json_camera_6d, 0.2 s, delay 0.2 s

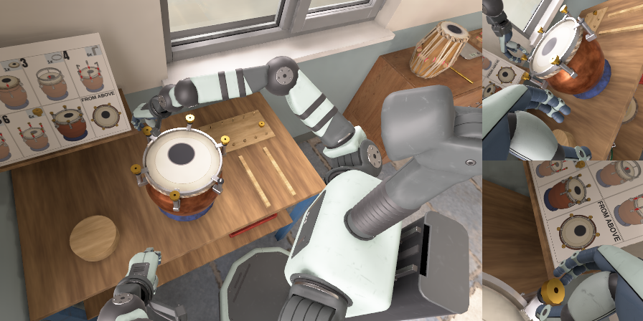R -290 -95 883, -13 54 83, -90 -41 13, 37, tips 13 14 105, 20 64 105, 5 64 105, -8 34 53. L -193 254 634, -10 54 84, 9 84 -53, 43, tips 13 -12 105, 20 -67 105, 5 -67 105, -8 -34 55. Base. Camera 1012, 13 -54 -83
{"right": {"position": [-0.290, -0.095, 0.883], "rotation": [-0.417, 0.730, -0.541, -0.900, -0.415, 0.134], "gripper": 0.037, "thumb": [0.013, 0.014, 0.105], "index": [0.020, 0.064, 0.105], "middle": [0.005, 0.064, 0.105], "ring": [-0.008, 0.034, 0.053]}, "left": {"position": [-0.193, 0.254, 0.634], "rotation": [0.991, -0.025, 0.132, 0.092, 0.842, -0.531], "gripper": 0.043, "thumb": [0.013, -0.012, 0.105], "index": [0.020, -0.067, 0.105], "middle": [0.005, -0.067, 0.105], "ring": [-0.008, -0.034, 0.055]}, "base": [0.000, 0.000, 0.000]}

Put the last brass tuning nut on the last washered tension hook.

{"right": {"position": [-0.269, -0.120, 0.866], "rotation": [-0.386, 0.744, -0.545, -0.914, -0.391, 0.113], "gripper": 0.038, "thumb": [0.013, 0.014, 0.105], "index": [0.020, 0.065, 0.105], "middle": [0.005, 0.065, 0.105], "ring": [-0.008, 0.034, 0.055]}, "left": {"position": [-0.194, 0.254, 0.634], "rotation": [0.991, -0.025, 0.132, 0.092, 0.842, -0.531], "gripper": 0.043, "thumb": [0.013, -0.012, 0.105], "index": [0.020, -0.068, 0.105], "middle": [0.005, -0.068, 0.105], "ring": [-0.008, -0.033, 0.055]}, "base": [0.000, 0.000, 0.000]}
